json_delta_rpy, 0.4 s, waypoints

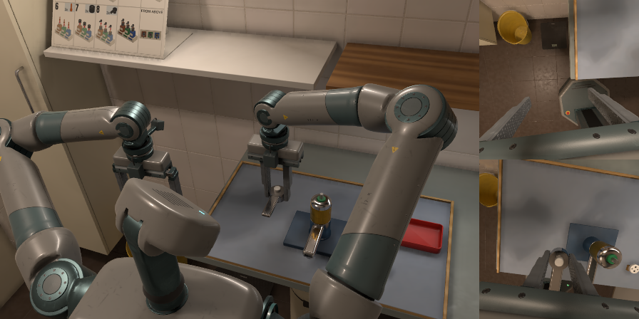R 528 -66 155, 0 -1 -100, -9 -100 1, 41. L 401 228 174, 0 0 -100, 0 -100 0, 128. Camera -311 -288 965, 73 28 -62, 29 -95 -8

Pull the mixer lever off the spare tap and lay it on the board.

{"right": {"position": {"x": -3.2, "y": 91.1, "z": -79.1}, "rotation": {"roll": 0.5, "pitch": -0.1, "yaw": 0.0}, "grip": 0.24}, "left": {"position": {"x": -0.2, "y": 0.0, "z": 0.1}, "rotation": {"roll": 0.0, "pitch": -0.1, "yaw": 0.0}}}
